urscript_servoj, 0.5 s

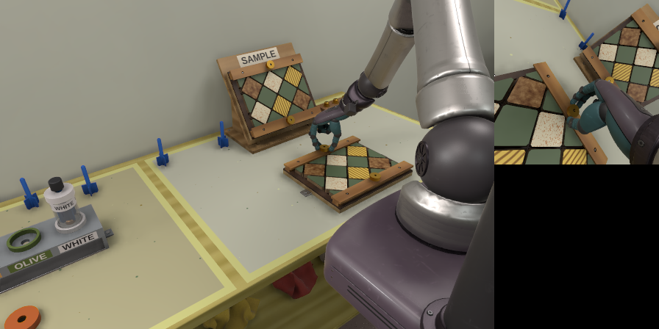R joints 41 57 5 85 -124 -36 68, 561 -249 53, 0 0 -100, 89 46 0, 25, tips 15 24 125, 24 64 126, 6 65 126, -10 40 66, -21 39 60. Torso joints 725. Base. Camera -134 464 610, 72 -45 -53, -55 -83 -4
servoj([0.7213, 0.9870, 0.0913, 1.4801, -2.1615, -0.6247, 1.1802])
rq_move(188)
set_thumb([0.015, 0.024, 0.125])
set_index([0.024, 0.064, 0.126])
set_middle([0.006, 0.065, 0.126])
set_ring([-0.010, 0.040, 0.066])
set_little([-0.021, 0.039, 0.060])
set_torso([0.725])
set_base([0.000, 0.000, 0.0000])

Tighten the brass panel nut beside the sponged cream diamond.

servoj([0.7374, 0.9415, 0.1476, 1.6009, -1.9550, -0.3837, 1.2039])
rq_move(240)
set_thumb([0.016, 0.041, 0.121])
set_index([0.023, 0.054, 0.123])
set_middle([0.006, 0.057, 0.122])
set_ring([-0.010, 0.040, 0.064])
set_little([-0.021, 0.039, 0.058])
set_base([0.000, 0.000, -0.0002])
